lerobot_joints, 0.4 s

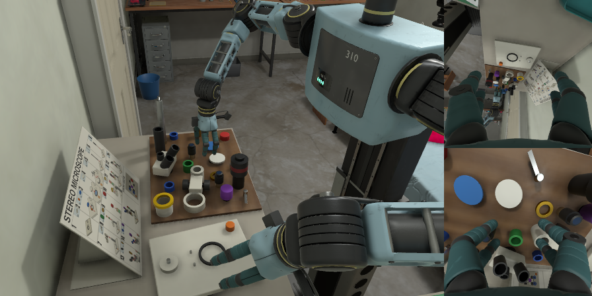R joints 64 86 -107 118 -116 50 130, 322 -367 108, 6 3 -100, -1 100 3, 63, tips 18 -39 131, 19 40 131, -19 40 131, -19 -40 131. L joints 116 79 -121 107 -57 67 25, 443 273 347, 6 -54 -84, 99 11 0, 112, tips 19 66 131, 19 -66 131, -19 -66 131, -19 66 131. Torso joints 856. Base. Camera 623 567 811, -29 -75 -59, -93 36 1
{"right_j1.pos": 63.9, "right_j2.pos": 86.1, "right_j3.pos": -106.8, "right_j4.pos": 117.7, "right_j5.pos": -116.4, "right_j6.pos": 50.4, "right_j7.pos": 130.2, "right_grip.pos": 56, "right_thumb_x.pos": 18.3, "right_thumb_y.pos": -39.5, "right_thumb_z.pos": 131.0, "right_index_x.pos": 18.6, "right_index_y.pos": 39.6, "right_index_z.pos": 131.3, "right_middle_x.pos": -18.6, "right_middle_y.pos": 39.5, "right_middle_z.pos": 130.9, "right_ring_x.pos": -18.6, "right_ring_y.pos": -39.6, "right_ring_z.pos": 131.0, "left_j1.pos": 116.5, "left_j2.pos": 79.2, "left_j3.pos": -121.2, "left_j4.pos": 106.8, "left_j5.pos": -56.9, "left_j6.pos": 67.5, "left_j7.pos": 25.0, "left_grip.pos": 100, "left_thumb_x.pos": 18.6, "left_thumb_y.pos": 66.1, "left_thumb_z.pos": 131.0, "left_index_x.pos": 18.6, "left_index_y.pos": -66.1, "left_index_z.pos": 131.1, "left_middle_x.pos": -18.6, "left_middle_y.pos": -66.1, "left_middle_z.pos": 131.1, "left_ring_x.pos": -18.6, "left_ring_y.pos": 66.1, "left_ring_z.pos": 131.0, "t1.pos": 855.5, "forward.pos": 0.0, "left.pos": 0.0, "turn_left.pos": 0.0}

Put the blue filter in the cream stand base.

{"right_j1.pos": 59.2, "right_j2.pos": 93.9, "right_j3.pos": -108.6, "right_j4.pos": 109.0, "right_j5.pos": -107.8, "right_j6.pos": 42.5, "right_j7.pos": 116.6, "right_grip.pos": 56, "right_thumb_x.pos": 18.3, "right_thumb_y.pos": -39.8, "right_thumb_z.pos": 131.0, "right_index_x.pos": 18.6, "right_index_y.pos": 39.8, "right_index_z.pos": 131.3, "right_middle_x.pos": -18.6, "right_middle_y.pos": 39.2, "right_middle_z.pos": 130.9, "right_ring_x.pos": -18.6, "right_ring_y.pos": -39.2, "right_ring_z.pos": 131.0, "left_j1.pos": 116.5, "left_j2.pos": 79.1, "left_j3.pos": -121.2, "left_j4.pos": 106.7, "left_j5.pos": -56.9, "left_j6.pos": 67.4, "left_j7.pos": 25.0, "left_grip.pos": 100, "left_thumb_x.pos": 18.6, "left_thumb_y.pos": 66.1, "left_thumb_z.pos": 131.0, "left_index_x.pos": 18.6, "left_index_y.pos": -66.1, "left_index_z.pos": 131.1, "left_middle_x.pos": -18.6, "left_middle_y.pos": -66.1, "left_middle_z.pos": 131.0, "left_ring_x.pos": -18.6, "left_ring_y.pos": 66.1, "left_ring_z.pos": 131.0, "t1.pos": 855.5, "forward.pos": -0.2, "left.pos": -0.1, "turn_left.pos": 0.0}
